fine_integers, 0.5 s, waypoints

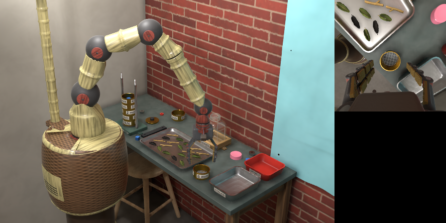R 408 -373 854, 0 -1 -100, 75 -66 1, 102. Base. Camera -989 -1632 2046, 61 65 -45, 73 -68 0
40847,-37268,85367,28560,12917,19,10201,0,0,0

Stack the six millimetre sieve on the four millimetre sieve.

40856,-37391,80024,28554,12913,18,10200,-5,15,3
